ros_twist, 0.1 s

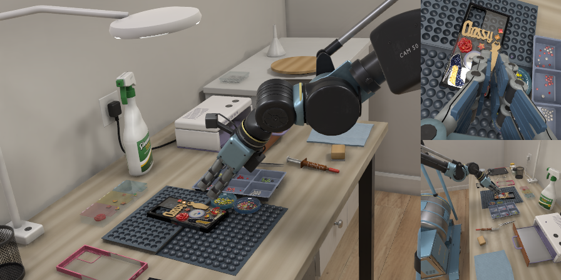R 57 724 82, 2 64 -77, 100 -2 0, 8. Camera -836 181 618, 79 47 -38, 47 -87 -11

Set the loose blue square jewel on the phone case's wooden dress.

twist: {linear: {x: -0.012, y: 0.042, z: 0.003}, angular: {x: 0.00, y: 0.03, z: -0.13}}
gripper: {position: 0.008}
